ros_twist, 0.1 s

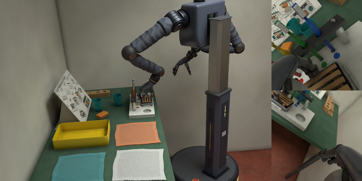R 249 -60 141, 0 0 -100, 71 70 0, 96, tips 15 -12 123, 21 106 124, 4 106 125, -13 107 122, -28 104 102. L 265 315 61, -1 -1 -100, -67 -74 1, 54, tips 15 -10 124, 24 -79 125, 6 -79 125, -10 -43 56, -22 -42 51. Base. Camera -1152 1571 906, 71 -59 -38, -66 -75 -7

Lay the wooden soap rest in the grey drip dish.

right_twist: {linear: {x: 0.000, y: 0.000, z: 0.000}, angular: {x: 0.00, y: 0.00, z: 0.00}}
right_gripper: {position: 0.096}
right_thumb: {thumb_x: 0.000, thumb_y: 0.000, thumb_z: 0.000}
right_index: {index_x: 0.000, index_y: 0.000, index_z: 0.000}
right_middle: {middle_x: 0.000, middle_y: 0.000, middle_z: 0.000}
right_ring: {ring_x: 0.000, ring_y: 0.000, ring_z: 0.000}
right_little: {little_x: 0.000, little_y: 0.000, little_z: 0.000}
left_twist: {linear: {x: 0.004, y: -0.002, z: -0.014}, angular: {x: 0.00, y: 0.00, z: 0.00}}
left_gripper: {position: 0.039}
left_thumb: {thumb_x: 0.000, thumb_y: 0.000, thumb_z: 0.000}
left_index: {index_x: 0.000, index_y: 0.000, index_z: 0.000}
left_middle: {middle_x: 0.000, middle_y: 0.000, middle_z: 0.000}
left_ring: {ring_x: 0.000, ring_y: 0.000, ring_z: 0.000}
left_little: {little_x: 0.000, little_y: 0.000, little_z: 0.000}
cmd_vel: {linear: {x: 0.000, y: 0.000}, angular: {z: 0.00}}
